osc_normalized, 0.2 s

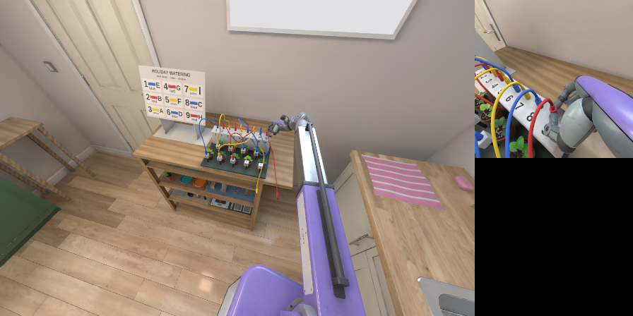R 802 375 1036, -44 52 -73, 85 51 -14, 0, tips 17 37 104, 19 58 103, 7 32 70, -8 29 63, -17 31 56. Base. Head 25 48. Camera 27 205 1678, 60 29 -74, 43 -90 0

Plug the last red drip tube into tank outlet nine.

[-0.002, 0.001, -0.008, 0.000, 0.000, 0.000, 0.99, 0.000, 0.000, 0.000, 0.000, 0.000, 0.000, 0.000, 0.000, 0.000, 0.000, 0.000, 0.000, 0.000, 0.000, 0.000, 0.000, 0.000, 0.000, 0.000, 0.000]
